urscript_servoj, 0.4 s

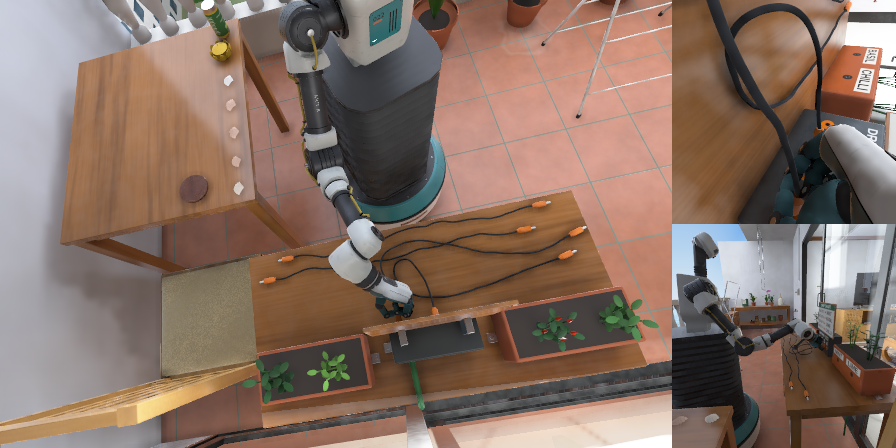R joints 35 17 84 38 -63 -96, 675 -316 41, 70 -32 -64, 30 94 -14, 0, tips 19 41 103, 20 50 103, 6 44 69, -10 40 61, -21 40 55. Torso joints 235. Base. Camera 749 -345 1020, -36 1 -93, 46 87 -17
servoj([0.6111, 0.2896, 1.4679, 0.6605, -1.0935, -1.6756])
rq_move(255)
set_thumb([0.019, 0.041, 0.103])
set_index([0.020, 0.050, 0.103])
set_middle([0.006, 0.044, 0.069])
set_ring([-0.010, 0.040, 0.061])
set_little([-0.021, 0.040, 0.055])
set_torso([0.235])
set_base([0.000, 0.000, 0.0000])

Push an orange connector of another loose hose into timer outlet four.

servoj([0.6731, 0.2855, 1.3816, 0.6701, -1.0761, -1.7105])
set_thumb([0.022, 0.065, 0.087])
set_index([0.025, 0.029, 0.089])
set_middle([0.006, 0.044, 0.063])
set_ring([-0.010, 0.041, 0.057])
set_little([-0.021, 0.040, 0.052])
set_base([0.000, 0.000, -0.0001])
